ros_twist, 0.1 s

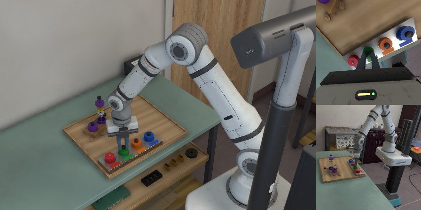R 512 215 68, 1 0 -100, -35 -94 0, 15. Base. Camera -476 750 1161, 64 -45 -63, -57 -82 0

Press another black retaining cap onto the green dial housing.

twist: {linear: {x: 0.000, y: 0.000, z: 0.000}, angular: {x: 0.00, y: 0.00, z: 0.00}}
gripper: {position: 0.000}
cmd_vel: {linear: {x: 0.000, y: 0.000}, angular: {z: 0.00}}
